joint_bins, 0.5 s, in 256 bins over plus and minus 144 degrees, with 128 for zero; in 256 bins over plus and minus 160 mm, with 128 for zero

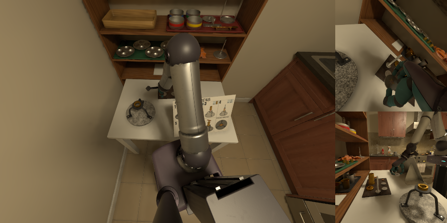R joints 1 40 1 109 47 -9 -40, 583 -2 138, 0 0 -100, 99 -16 0, 25, tips 16 20 107, 17 74 108, 6 45 63, -10 42 56, -22 42 51. Torso joints 725. Base. Camera 8 132 835, 49 -16 -86, -31 -95 0

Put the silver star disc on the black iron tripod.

96 130 100 128 141 138 134 24 128 128 128 128 128 128 128 128 128 128 128 128 128 128 128 127 128 128 128
